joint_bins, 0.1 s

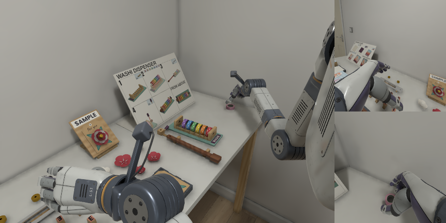R joints 7 4 61 97 -3 -47 41, 389 -680 73, 57 -17 -80, -6 -98 16, 41, tips 15 8 124, 15 85 125, 7 43 74, -10 40 66, -22 39 60. L joints 2 23 -14 132 -4 -58 77, 540 170 254, 61 -50 -61, -77 -57 -30, 96, tips 15 12 123, 21 -106 124, 4 -106 125, -13 -107 122, -28 -104 102. Torso joints 760. Base. Camera 221 396 597, 39 -78 -50, -90 -43 -3

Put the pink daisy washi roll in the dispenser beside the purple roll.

143 123 141 120 109 135 146 109 128 128 128 128 128 128 128 128 128 128 128 128 128 128 128 128 128 128 128 128 128 128 255 128 128 128 128 128 128 128 128 128 128 128 128 128 128 128 128 128 128 128
